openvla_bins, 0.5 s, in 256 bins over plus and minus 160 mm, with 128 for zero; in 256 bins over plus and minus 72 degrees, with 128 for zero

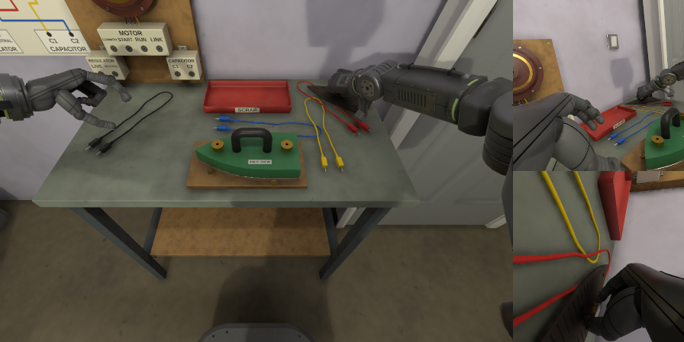R 254 -237 732, 37 -4 93, -85 -41 32, 6, tips 13 26 104, 13 52 105, 5 37 62, -8 34 54, -18 33 49. L -250 -109 428, 66 39 65, -31 92 -24, 45, tips 13 -10 104, 20 -68 105, 5 -68 105, -8 -34 55, -18 -32 50. Base. Head 0 52. Camera 452, 0 -61 -79

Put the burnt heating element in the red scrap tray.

128 121 118 128 128 128 0 128 132 127 129 124 127 128 128 125 128 128 126 129 128 127 128 128 128 128 128 128 143 128 128 128 128 128 128 128 128 128 128 128 128 128 128 128 128 128 128 128 128
